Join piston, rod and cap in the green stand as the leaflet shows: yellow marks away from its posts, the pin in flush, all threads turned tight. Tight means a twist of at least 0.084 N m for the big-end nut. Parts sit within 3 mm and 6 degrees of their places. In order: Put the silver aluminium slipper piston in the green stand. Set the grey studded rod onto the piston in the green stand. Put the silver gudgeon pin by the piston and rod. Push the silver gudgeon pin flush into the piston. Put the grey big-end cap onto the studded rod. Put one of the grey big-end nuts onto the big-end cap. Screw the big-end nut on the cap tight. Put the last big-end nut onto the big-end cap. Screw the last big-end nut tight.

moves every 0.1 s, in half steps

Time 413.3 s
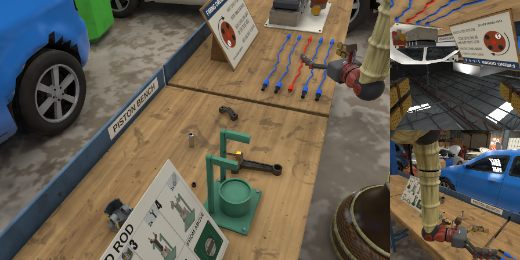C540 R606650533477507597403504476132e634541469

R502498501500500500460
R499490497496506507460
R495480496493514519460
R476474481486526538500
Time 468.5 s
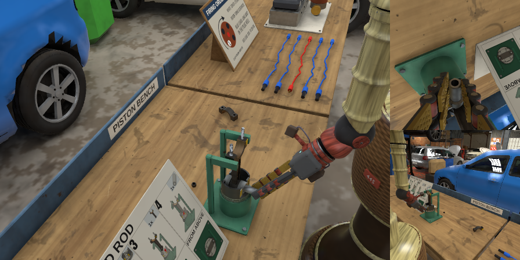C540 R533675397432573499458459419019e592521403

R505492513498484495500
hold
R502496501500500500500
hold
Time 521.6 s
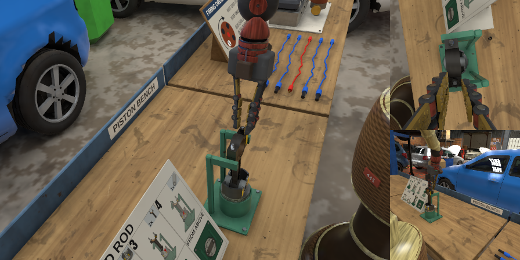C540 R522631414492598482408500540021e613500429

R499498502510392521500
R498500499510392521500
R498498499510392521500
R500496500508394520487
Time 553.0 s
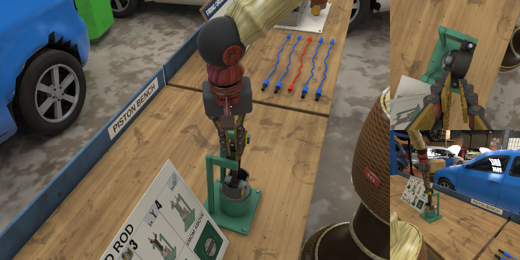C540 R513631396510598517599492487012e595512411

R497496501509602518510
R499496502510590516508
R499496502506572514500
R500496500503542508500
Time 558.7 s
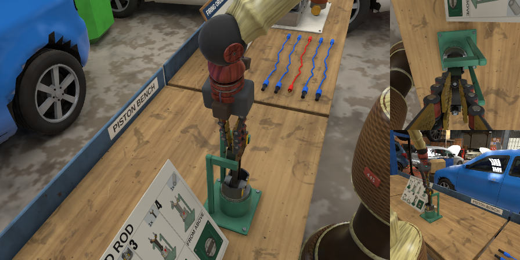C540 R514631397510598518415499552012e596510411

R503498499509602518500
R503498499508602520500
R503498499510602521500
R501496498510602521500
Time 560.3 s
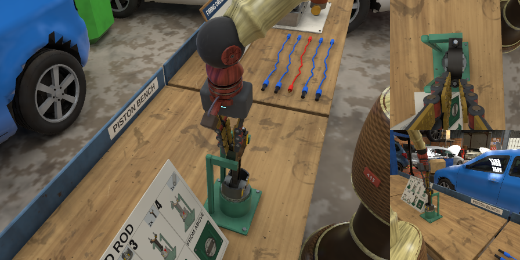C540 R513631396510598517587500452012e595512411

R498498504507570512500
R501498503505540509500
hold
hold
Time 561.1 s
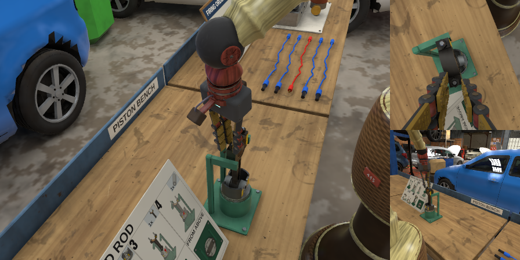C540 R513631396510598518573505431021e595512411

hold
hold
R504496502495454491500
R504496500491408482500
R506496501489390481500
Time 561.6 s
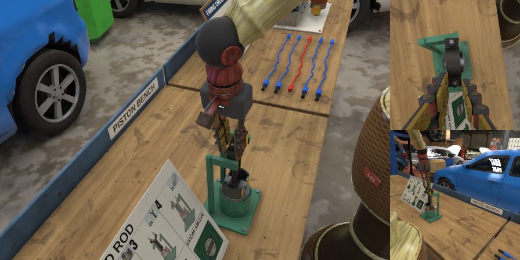C540 R513631396510598518591498459021e595512411

R505494503489388481500
R505494503490388479500
R505496503490388479500
R505498504488388479500
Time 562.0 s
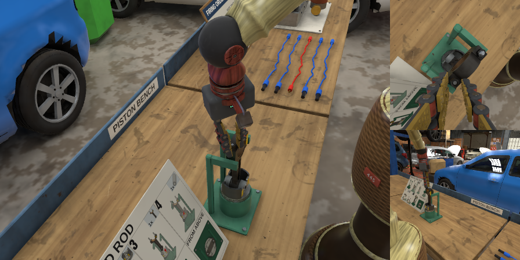C540 R514631396509598518590484541021e596511411

R505494504488390479500
R504494506490390479500
R504494506489388481500
R502496505489388481500
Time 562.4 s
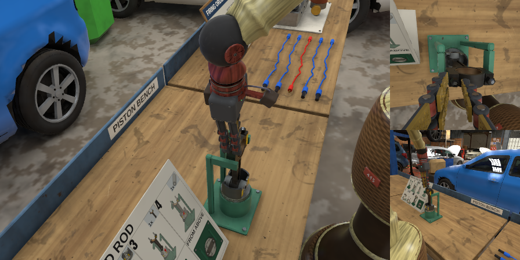C540 R514630396510598518527480594021e596510411

R502496505490390479500
R502496505490390479500
R500496504488388479500
R499498506490388479500
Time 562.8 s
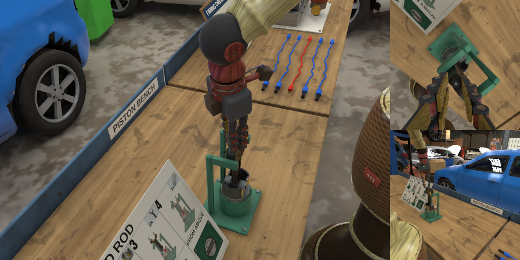C540 R514630397510598518455488589021e596510411

R499498506489390481500
R500498504489390481500
R500496504489388481500
R499498502490388479500
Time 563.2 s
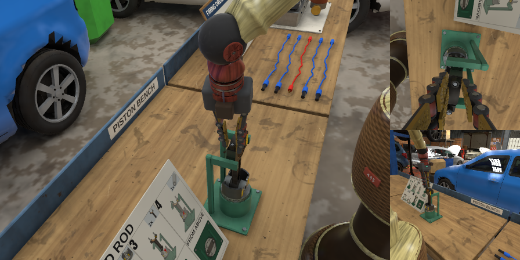C540 R514630397509598518404505526021e596510412

R499498502490388479500
R497498501490388479500
R499498502487390480500
R500498500487390480500
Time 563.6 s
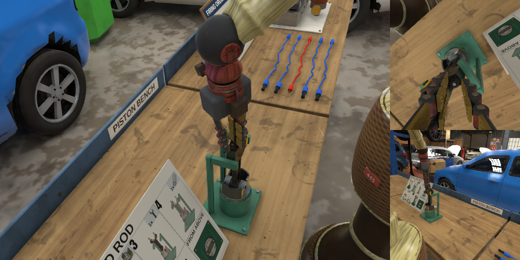C540 R513630397510598518418518445021e595510411

R500498500489392481487
R501498498492404485500
R500498500493424488500
R502496501495456491500
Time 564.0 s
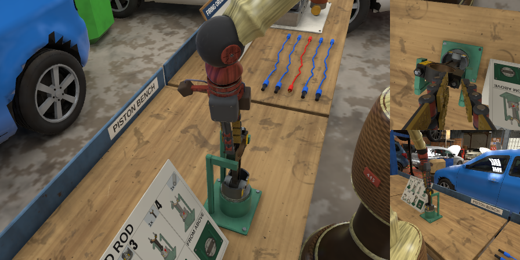C540 R512631397509598518486519403020e594510411

hold
hold
hold
R503498504499500502494
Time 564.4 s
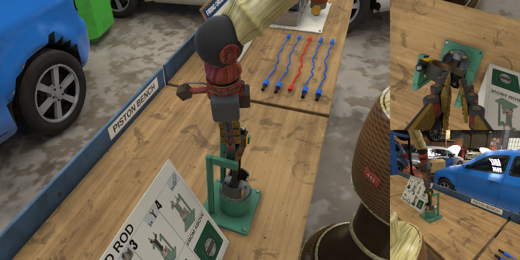C540 R512631397510598518493518402013e594510411

hold
hold
hold
R501498503505544507500
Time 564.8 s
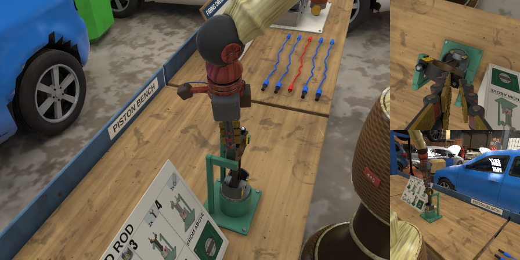C540 R513631397509598517493518402012e594510411

R503498504508586515500
R504498506509602518500
R504498506511604519500
R505498504512604517500
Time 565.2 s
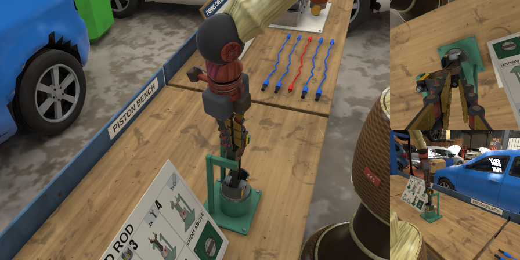C540 R513631397509598517430518431013e595510412

R505498504512604517500
R505498504511604519500
R505498503511604519500
R507498504509602518500
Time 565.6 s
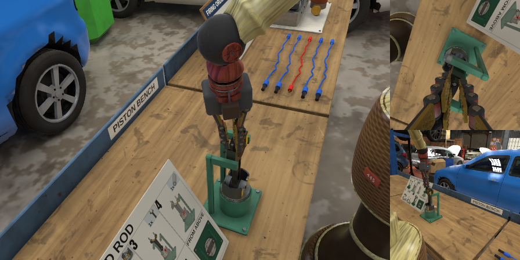C540 R513630397509598518400509503012e595510411

R505498503509602518500
R505498503509604518500
R504498500511604519500
R504498500511602519500
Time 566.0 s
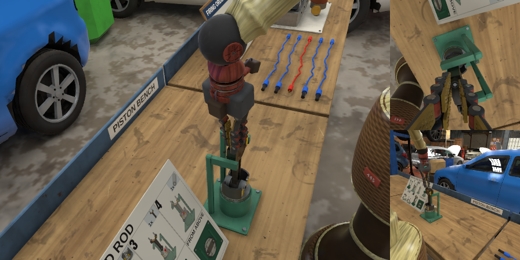C540 R514631397510598517430494572012e595510411

R503498499511602519500
R502498501510604521500
R502498501510604521500
R503498499511604519500
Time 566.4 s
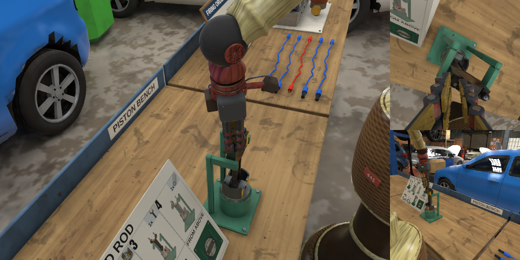C540 R514631397510598517502483598013e596510411

R503498499511602519500
R500498500511602519500
R500498500509604518500
R499498502509604518500
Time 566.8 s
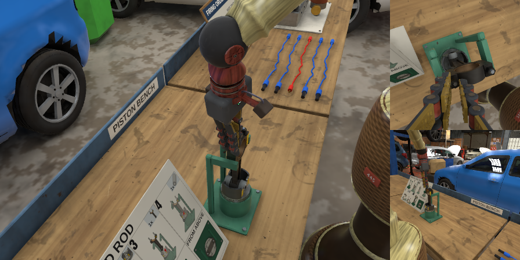C540 R514631396510598518564480574013e595511411

R497498501511602519500
R497498501511602519500
R500498500510604521500
R499498502510604521500
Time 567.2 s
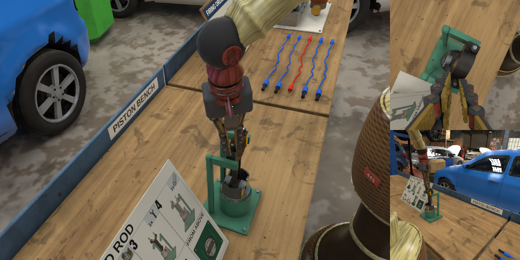C540 R513631396510598518599491496012e595511411

R499498502509600518510
R499498502508588515509
R501496503506570514500
R501496503503540508500
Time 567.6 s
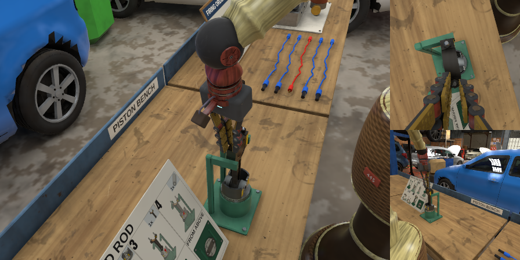C540 R513631396510598518580503440012e595512411

hold
hold
hold
hold
hold
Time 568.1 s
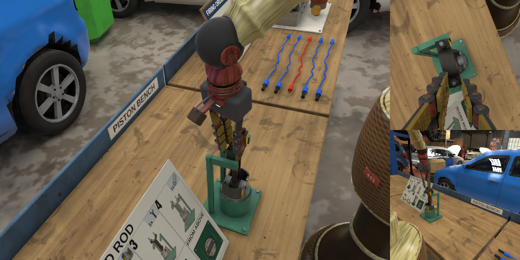C540 R513631396510598517573505432021e595512411

R504496502496456494500
R504496502492410485500
R504496502489392481500
R505496503490392479500
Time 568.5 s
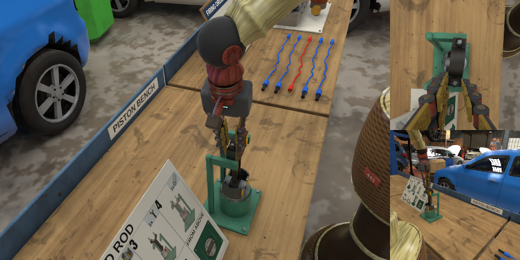C540 R513631396509598518597495478021e595511411

R505496503490392479500
R505496503489392481500
R505496503489392481500
R505494504489392481500
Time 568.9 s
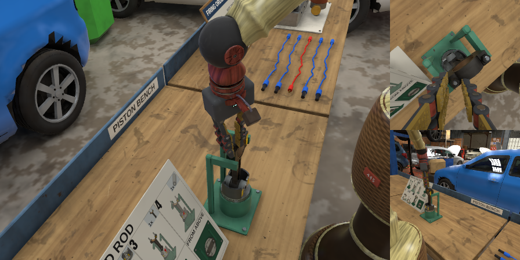C540 R514631396509598518581482556021e596510411

R505494504490392479500
R504496506490392479500
R502498505490392479500
R502496505489392481500
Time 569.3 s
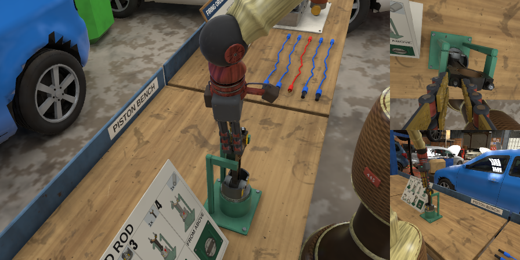C540 R514631396510598518512481597021e596510411

R502496505489392481500
R501496507489392481500
R499496506490392479500
R500496504490392479500
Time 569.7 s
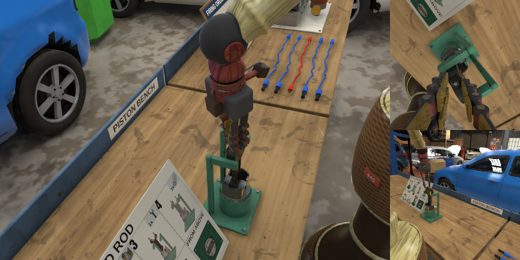C540 R514630397510598518436493576021e596510412

R498498504489392481500
R498498504489392481500
R500498504489392481500
R499498502489390481500
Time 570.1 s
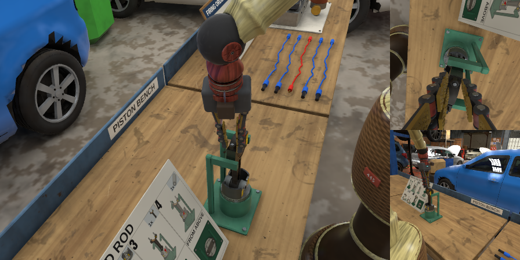C540 R513630397510598517401509505021e595510412

R499498502489390481500
R499498502491392482500
R500498500491392482500
R500498500489394481487
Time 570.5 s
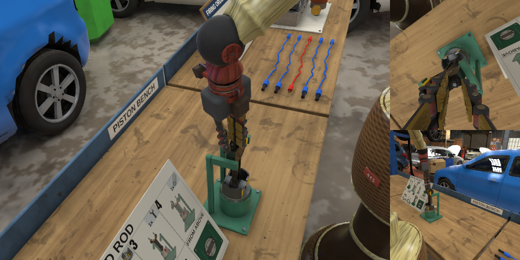C540 R513631397509598518430519431021e595510411

R500498500491408482500
R500498500493428488500
R502498501495458493500
hold
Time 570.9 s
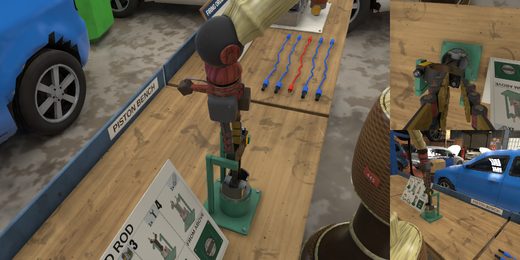C540 R512631397509598518478519404015e594510411

R503496504500498500500
hold
hold
R502496501500500500494
hold
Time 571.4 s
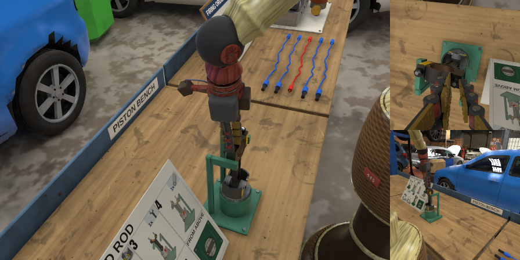C540 R512631397509598518479519404013e594510411

hold
hold
R503496504505546509500
R502496505510590516500
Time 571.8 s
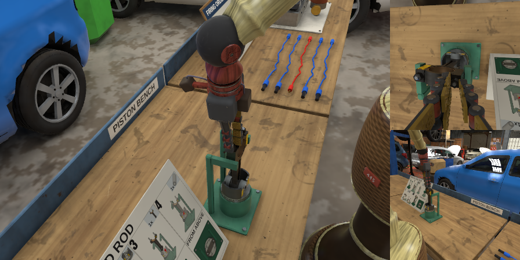C540 R513631397509598517457520412013e594510411

R504496506511606519500
R505496504511608519500
R505496504511608519500
R505496504511608519500
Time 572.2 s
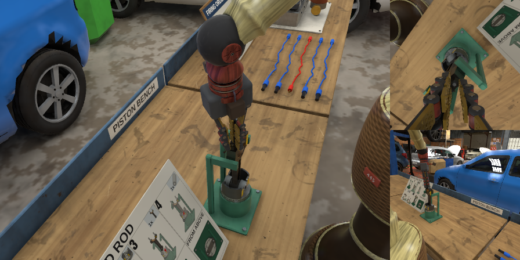C540 R513631397509598518405514473012e595510411

R505498503510608521500
R505498503510608521500
R506498501511608519500
R504498500509608518500
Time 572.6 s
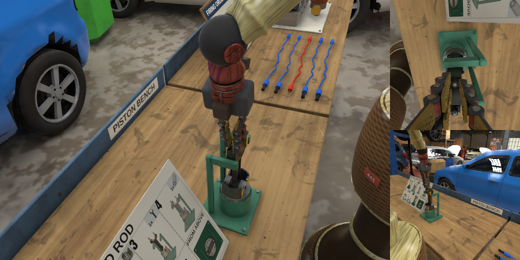C540 R514631397510598518414499551012e595510411

R504498500510608521500
R504498502510608521500
R502498501510608521500
R502498501510610521500
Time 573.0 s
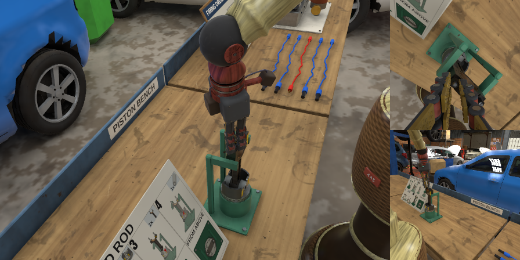C540 R514631397510598517479485597012e595510411

R503498499510608521500
R503498499511608519500
R501498498511608519500
R500498500511608519500
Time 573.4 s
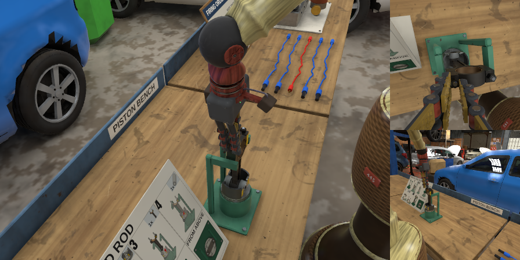C540 R514631396510598517557480579013e595510411

R500498500510608521500
R500498500510608521500
R499498502511608519500
R497498501511608519500
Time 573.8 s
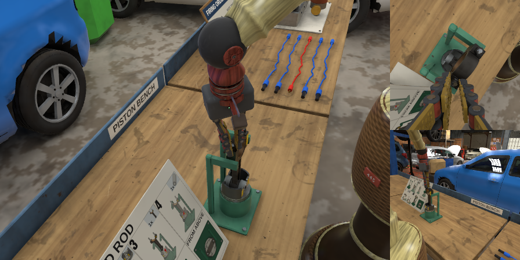C540 R513631396510598518599488511012e595511411

R497498501510608521500
R499496502510606521510
R500496504509592518509
R500496504506574514500
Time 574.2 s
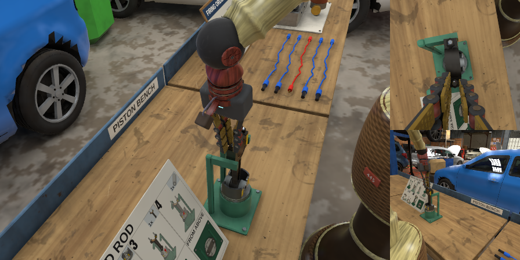C540 R513631396510598518585501447013e595511411

R501496503503542508500
R501496503501514503500
hold
hold
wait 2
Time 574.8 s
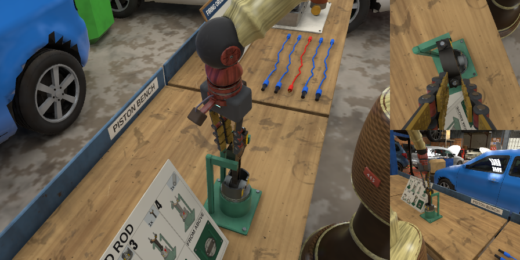C540 R513631396510598518573505432021e595511411

R504498500495452491500
R504498500490406484500
R506496501489388481500
R505494503490388479500
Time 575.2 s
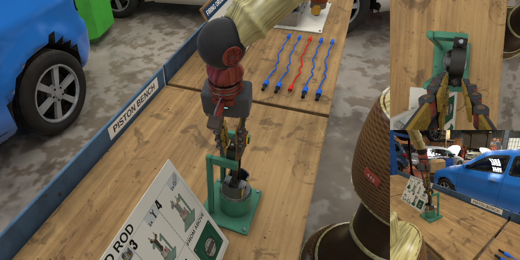C540 R513631396509598517596496471021e595511411

R505494503490388479500
R505496503488388479500
R505496504488386479500
R505496504490386479500
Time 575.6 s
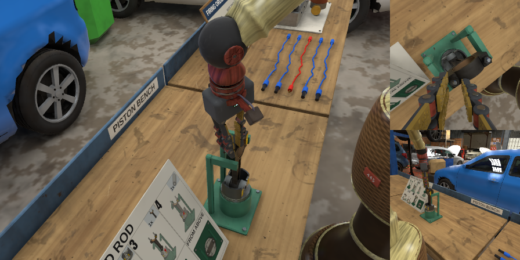C540 R514631396510598518577481561021e595510411

R505494504489388481500
R504494506490388479500
R503496508490386479500
R502498505488386479500
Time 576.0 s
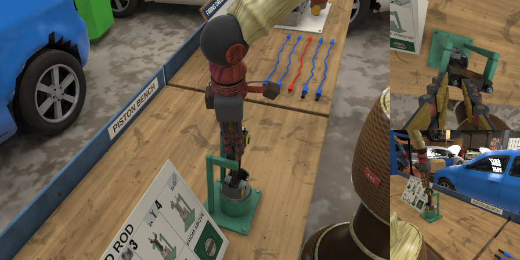C540 R514631397509598518501482598021e596510411

R500496504488388479500
R499496506490388479500
R499496506489388481500
R500498504489388481500
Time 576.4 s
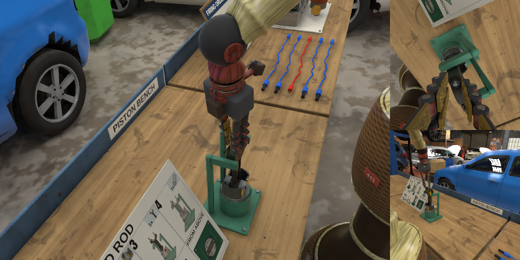C540 R514631397510598518433493574021e596509411

R498498504490386479500
R498498504490386479500
R499498502490388479500
R499498502490388479500
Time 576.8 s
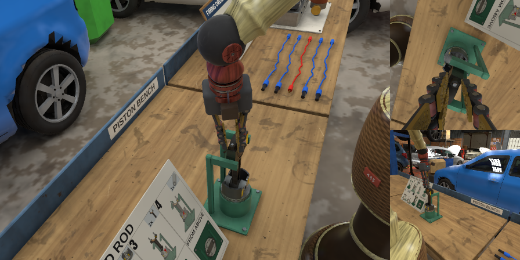C540 R513631397510598518401510498021e595510411

R499498502488386479500
R499498502487386480500
R500498500487388480500
R501498498489390481487
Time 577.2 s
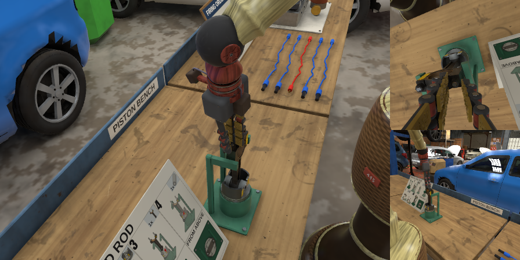C540 R513631397510598517447520418021e594510411

R501498498491404482500
R502498501494424486500
R502498501495456493500
hold
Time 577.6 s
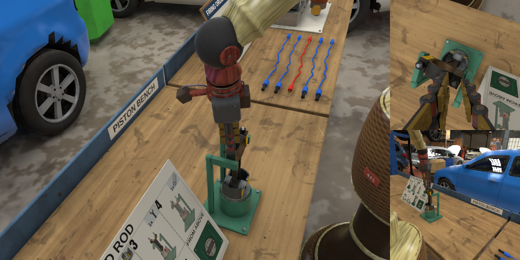C540 R512631396510598518501518402016e594510411

R503496504500498500500
hold
hold
R502496501500500500495
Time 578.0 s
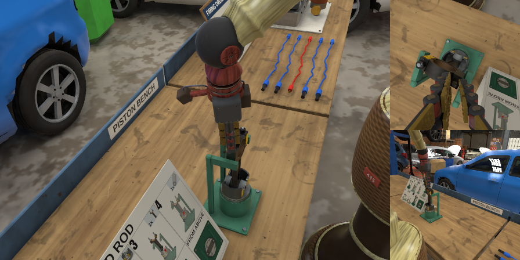C540 R512631396510598518502518402013e594510411

hold
hold
R503496504505542509500
R502496505508586515500
R504496506509602518500
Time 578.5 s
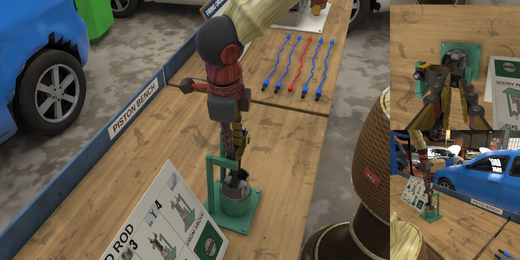C540 R512631397510598517462520410013e594510411

R504496506511600519500
R505496504511600519500
R505498503509602518500
R505498503509602518500
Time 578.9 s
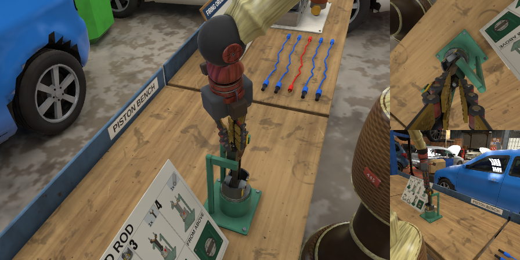C540 R513631397509598517413516454013e595510411

R505498504509602518500
R505498504509602518500
R505498503509602518500
R504498500510602516500
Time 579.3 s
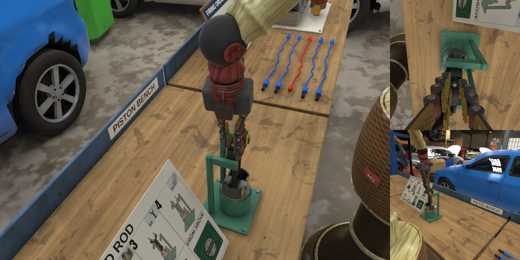C540 R514631397509598517408502538012e595509412

R504498500509602518500
R504498500511602519500
R504498500511602519500
R502498501511602519500
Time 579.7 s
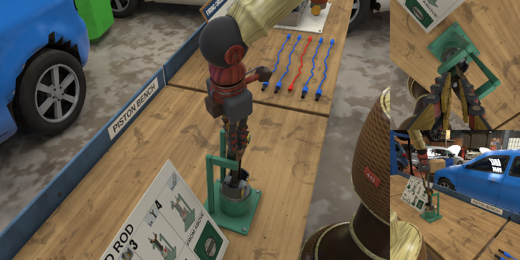C540 R514631397510598518460487591013e595510411

R502498501508600520500
R500498500508600520500
R501498498511602519500
R501498498511602519500
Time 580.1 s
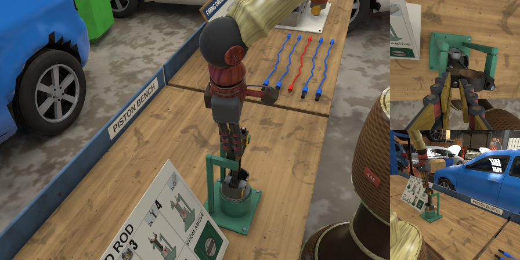C540 R514631396510598518536480591013e595510411

R500498500511602519500
R500496500509602518500
R500496500509594518500
R502496501505558512500
